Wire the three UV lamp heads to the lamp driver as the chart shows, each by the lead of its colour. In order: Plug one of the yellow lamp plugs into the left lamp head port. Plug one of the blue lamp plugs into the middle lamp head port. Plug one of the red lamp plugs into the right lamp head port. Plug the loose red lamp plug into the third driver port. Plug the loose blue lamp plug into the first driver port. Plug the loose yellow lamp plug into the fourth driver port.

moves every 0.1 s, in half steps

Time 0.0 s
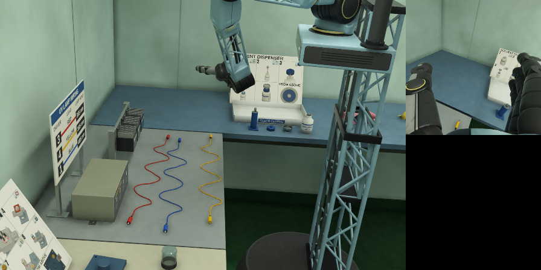C524 R521636732475507596595483526152t500408676i530590678m500590678r470590678e515534607

hold
Ri500503499r500503499
Ri500513494r500513494
Ri500520490r500520490
Ri500528482r500528482
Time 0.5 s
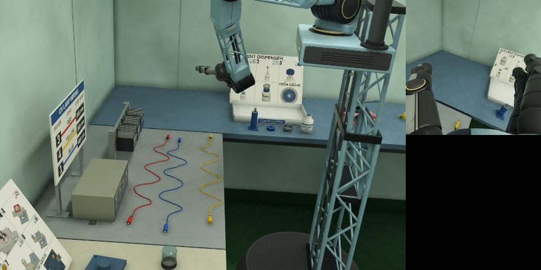C524 R521636732475507596595483526152t500408676i530605672m500590678r470605672e515534607

Ri500522485r500522485
Ri500515489r500515489
Ri500508494r500508494
hold
hold
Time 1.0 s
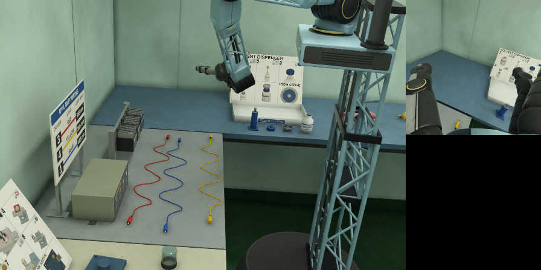C524 R521636732475507596595483526152t500407676i530624657m500590678r470624657e515534607

R500502500496504506500t500504500m500497500
R499506503492508513500t500507500m500493500
R497510503486514520500t500510500m500490500
R498512505484516525500t500511500m500489500
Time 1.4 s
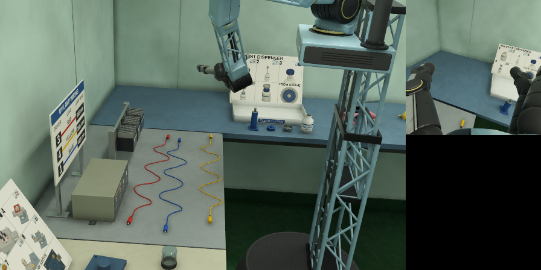C524 R521637732479511597597493521146t500414676i530623658m500583679r470623658e514530610

R498512505482518528500t500510499m500490499
R499514504481520528500t500508499m500490499
R497514503481520528500t500506499m500490499
R498514505482520528500t500506500m500489500
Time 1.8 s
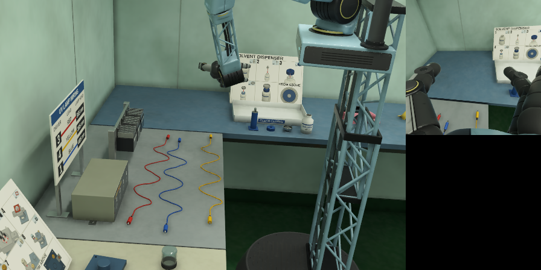C524 R520640733490521597599515507122t500425676i530623658m500570678r470623658e512522617

R498514505482520528500t500507500m500489500
R498514505482520528500t500508500m500488500
R497514503484520527500t500508500m500488500
R498516505484522527500t500509500m500488500
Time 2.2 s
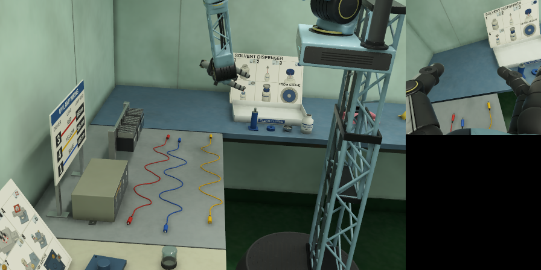C524 R520644734499531595593535490101t500432676i530623658m500556678r470623658e511515625

R498516505484522527500t500509500m500488498
R498518505484522527500t500509500m500488492
R498518505484522527500t500509500m500488487
R498518505484524527500t500509500m500489485
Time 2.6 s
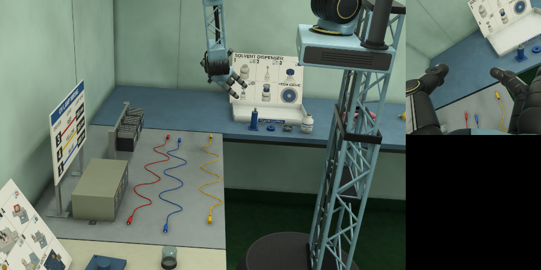C524 R519648735506542591581551471076t500441676i530623658m500540671r470623658e510510633

R498518505486524526500t500509500m500490490
R498520505486524526500t500510497m500490495
R499520504486526526500t500511491m500490498
R499522504488526526500t500512487m500494499
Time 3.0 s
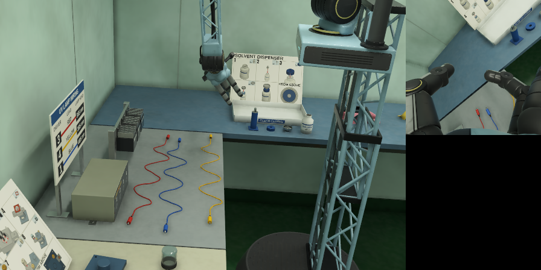C524 R519652735513553584563561452052t500453673i530623658m500528661r470623658e509506641

R498522507488526526500t500511484m500495499
R498522505488526526500t500510489
R498522507488526526500t500509494
R498524507490526525500t500507498
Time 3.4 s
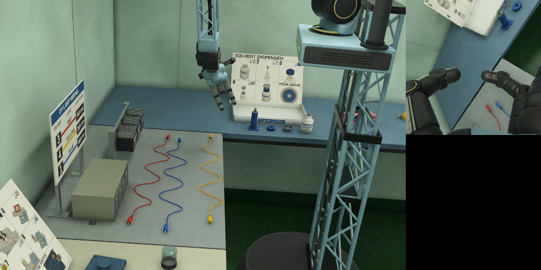C524 R519657736518562576539566437034t500466658i530623658m500524660r470623658e508504648

R498524507490528525500t500506500
R498526505490528525500t500505500
R499526504489528523500i500501499m500498499r500501499
R499528504489528523500t500505498i500499501m500493497r500499501
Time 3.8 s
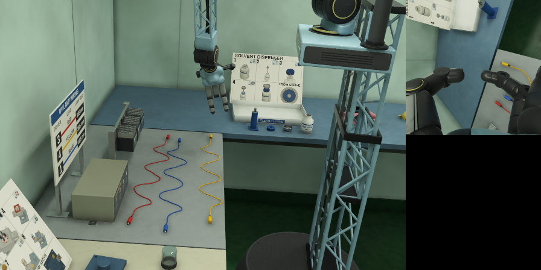C524 R518663737521571568513566426028t500472657i530623658m500523660r470623658e506504656

R498528507491528522500t500502500i500501499m500500501r500501499
R498530507491530522500t500502499i500500499m500496499r500500499
R499530504491530522500t500500501i500502498m500504502r500502498
R500530506491530522500i500503497r500503497
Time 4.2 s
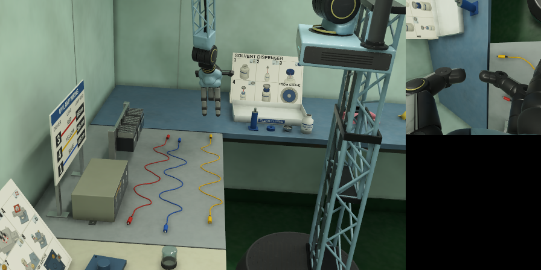C524 R518669738522578558486562423022t500475657i530620661m500520659r470620661e505505662

R500532506491530522500
R499534504491530522500
R499534504493532522500i500505496r500505496
R498534507493532522500
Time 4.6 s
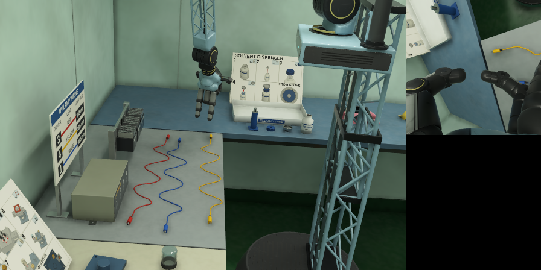C524 R518676739521585549459553426026t500475657i530622659m500523660r470622659e503509668

R498536507492532520500i500503497r500503497
R500538506492532520500
R500538506492532520500
R499538504494532519500
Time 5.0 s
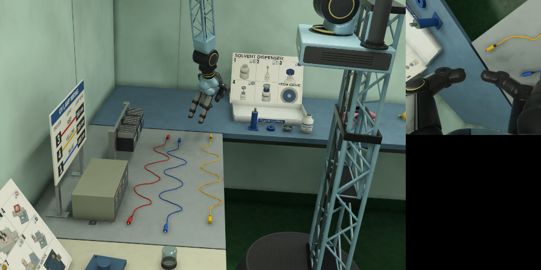C524 R517685741519590539435541436026t500474658i530625657m500523660r470625657e501514674

R500540506494532519500
R500542506494532519500
R500542506492532520500
R500544506492532520500
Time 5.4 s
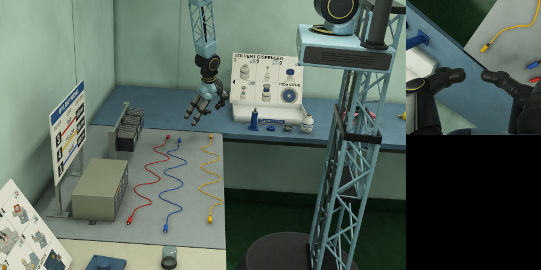C524 R517693742514594531417528453026t500474658i530625657m500523660r470625657e499520680

R500544506494532519500
R499546504494532517500
R498548505494534517500
R500550506494534517500e495546532
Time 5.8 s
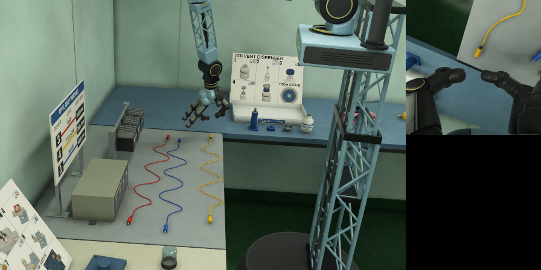C524 R517703743509597524405515474026t500474658i530625657m500523660r470625657e498528688

R502550506493532517500e495546532
R499550504494532519500
R499544504495528517500
R501534504496522512500
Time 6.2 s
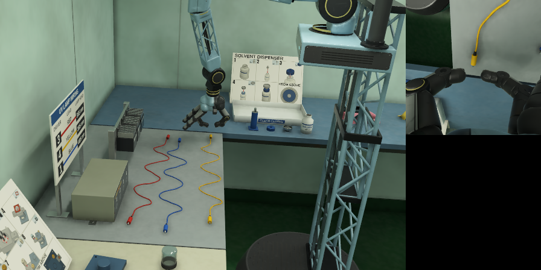C524 R517714744502598519400502497026t500474658i530625657m500523660r470625657e497538695

R499518503496514508500
R501508502
hold
hold
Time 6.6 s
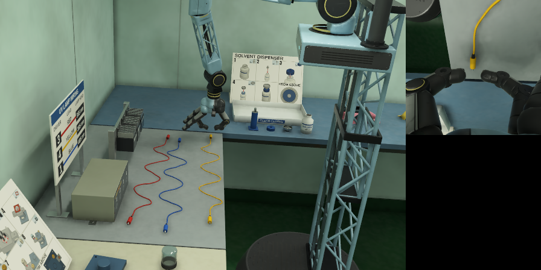C524 R517717744500599517400499503026t500474658i530625657m500523660r470625657e497540698

hold
hold
R501520502500498500500
R501540502
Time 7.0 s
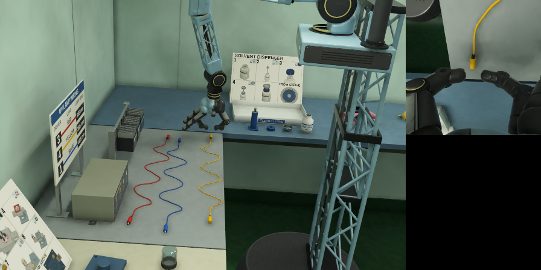C524 R517718745499599517400499502026t500474658i530625657m500523660r470625657e497541698

R501548502
R498540501
R500522500
R502508499
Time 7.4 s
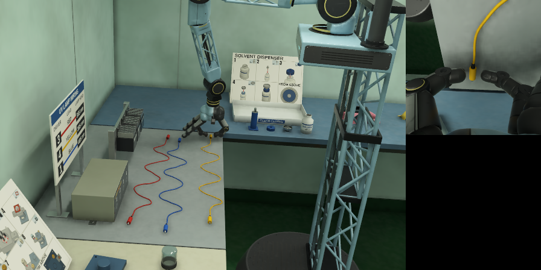C524 R517726745500599517400499502026t500474658i530625657m500523660r470625657e496550699

hold
hold
hold
R500502500
R500506500
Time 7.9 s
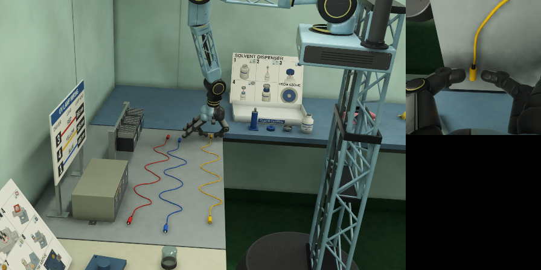C524 R517726745499599517400499502026t500474658i530625657m500523660r470625657e496550698

R498510501
R498510501502498499500
R500510500
R500508500
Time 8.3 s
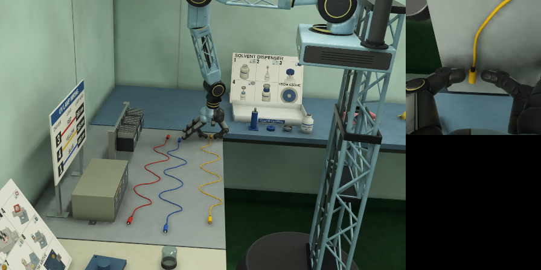C524 R516728745500598518400499501026t500474658i530625656m500523660r470625657e496552697

R500500500
Ri500499501
hold
hold
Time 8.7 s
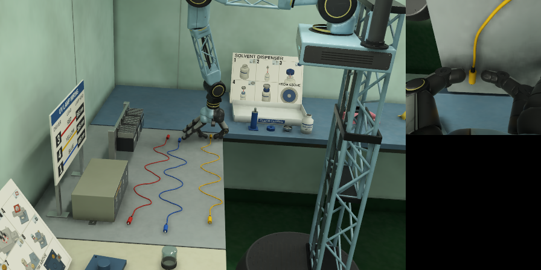C524 R516728745499598518400499501026t500474657i530625656m500524660r470625657e496553697

hold
Ri500499501
hold
R501502502t500504500m500496500
Rt500505500m500495500
R501504502m500495500
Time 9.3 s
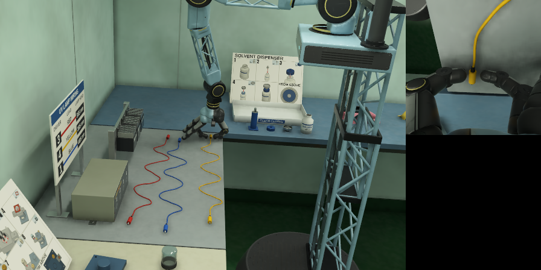C524 R516729745499598518400499501021t500477658i530625656m500521660r470625657e496553697

Rt500504500m500495500
Rm500495500
Rt500503500
Rt500503500m500496500
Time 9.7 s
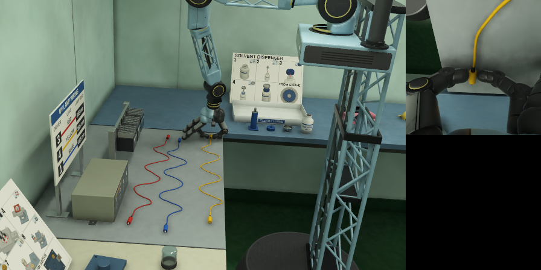C524 R516729745499598518400499501012t500480657i530625656m500516660r470625657e496553697

Rt500503500m500496500
Rt500499500i500499501m500500501
Rt500505497i500496504m500490494r500496504
Rt500512493i500493506m500480487r500493506
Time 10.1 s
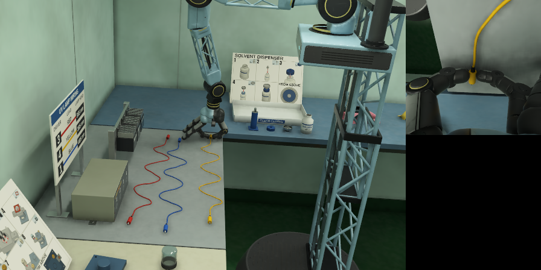C524 R516729745499598518400499501009t500481657i530625656m500514660r470625657e496553697

Rt500517490m500474482r500493506
Ri500492507m500476484r500492506
Rt500517490m500475484r500492506
Rr500492506
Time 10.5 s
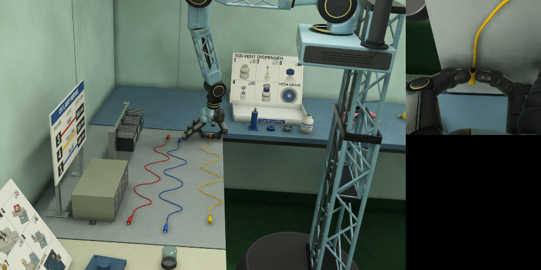C524 R516729745498598518400498501006t500483656i530624658m500512658r470615665e496553697

Ri500491507r500492505
R503502501i500490508m500474483r500492505
R503490501r500492505
R502472499499500496500i500492506r500492505
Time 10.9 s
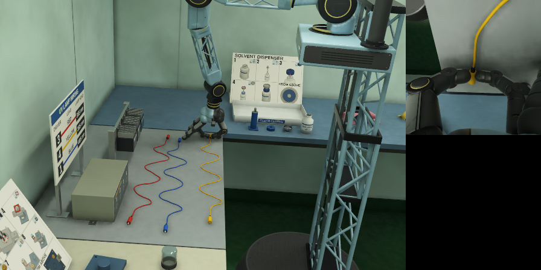C524 R516728745498598518400498501005t500484657i530620661m500512659r470607670e496552697

R491456486495492498500i500492506r500492505
R475452471487482498500t500513493i500492505m500479487r500493504
R461458457481476501500t500510495i500492505m500484491r500494503
R457466452479472501500t500511494i500492505m500482489r500497501
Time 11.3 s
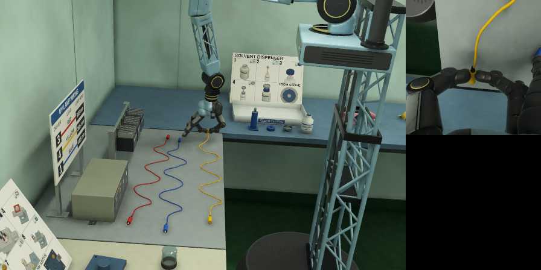C524 R512719739497599510401498490006t500483657i530609668m500512659r470599675e499539705

R456472448478470504500t500513492i500492505m500479487
R455472446477470506500t500515491i500492505m500477485r500499500
R456474448477470508500t500517489i500492504m500474482r500498501e547464600
R457478452479472508500i500494503r500497501e553474604
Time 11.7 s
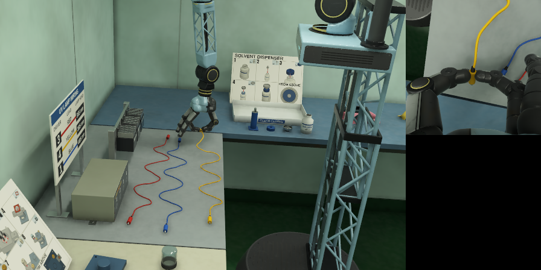C524 R503713728493600494405492469005t500484657i530600674m500512659r470596676e506529721

R458482454481474507500t500518489m500473482e554484602
R462484461484478508500i500496501r500499500e545496584
R469486467484482510500e531502557
R471488466484482510500e511500519
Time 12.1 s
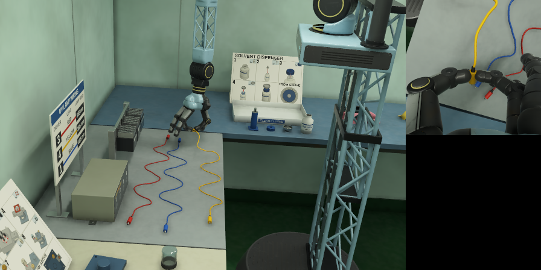C524 R495710719490598482412483455005t500484657i530595676m500512659r470594676e514527736

R463488458483478511500e494500489
R458484449481472513500e484504474
R457484445479470514500e486508479
R457486445480472516500e494512494
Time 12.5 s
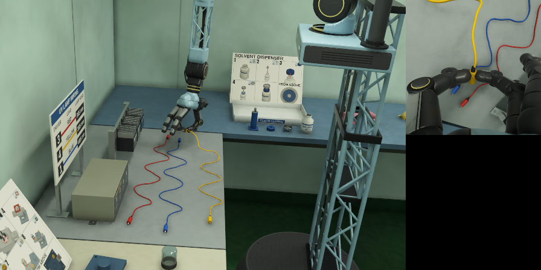C524 R487706709487594467425469442005t500484657i530594676m500512659r470594676e512527732

R456488448481474518500e499514504
R456490448482474519500e498522507
R453492447482474519500e500526511
R452492445482474521500
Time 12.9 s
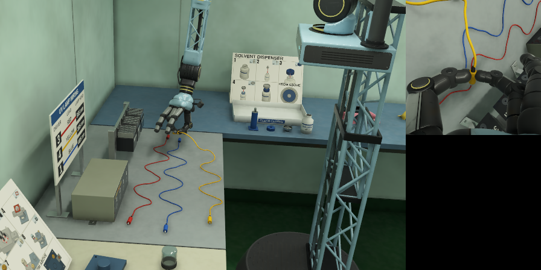C524 R477704697483586452442452434005t500484657i530594676m500512659r470594676e511531733

R456492448480474522500
R456494448481476524500
R455496446484476525500
R455496446484478525500
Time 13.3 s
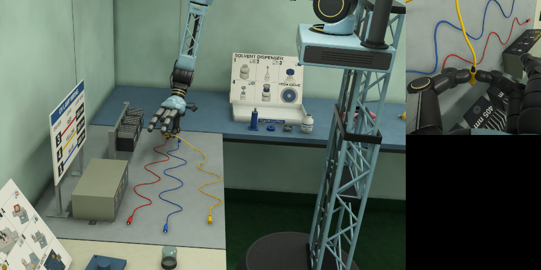C524 R467703685480576439464436432005t500484657i530594676m500512659r470594676e511538734

R454498449482478526500e505550519
R451504454482478526500
R443514465485480523500
R440522475487482517500
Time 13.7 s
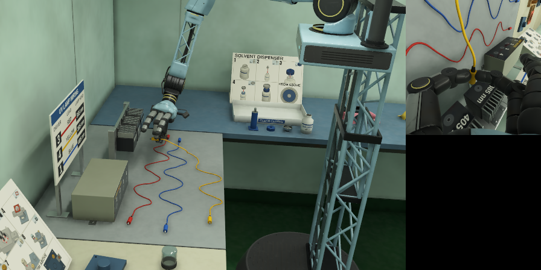C524 R457703675479565427487424436005t500484657i530594676m500512659r470594676e510550735

R451522488490486512500t500515491i500500501m500474484r500499500
R468518499495490508500t500514492i500499501m500477486
R484508502t500511494i500496502m500482490r500496502
Rt500508496m500487493
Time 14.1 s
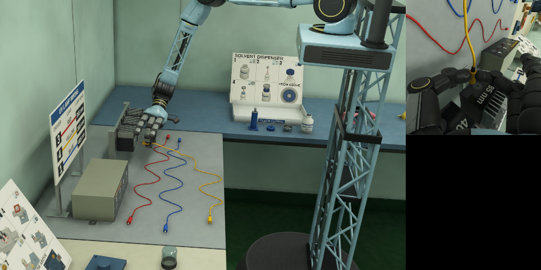C524 R449707674482560422498420439005t500484657i530593677m500512660r470593677e507559731

Ri500499500r500499501
Rr500501499
R500500500
R495498491498500501500i500502499r500502499
